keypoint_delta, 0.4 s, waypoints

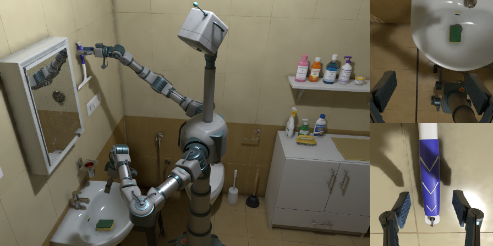R -599 510 1742, -99 1 13, -13 1 -99, 62. L -358 1004 1129, -32 95 3, 11 1 99, 96. Base. Camera 2162, 1 50 87, 100 -1 0

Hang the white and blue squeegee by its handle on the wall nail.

R507500499499499501499499501 L500500500500500504499500495 B500500500
